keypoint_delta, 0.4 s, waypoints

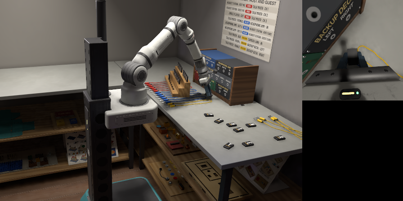R 419 755 2017, 33 93 -14, -41 0 -91, 31. Base. Camera 796, 1 38 93, 100 -3 0

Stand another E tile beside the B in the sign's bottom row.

R519494401500495449483495481
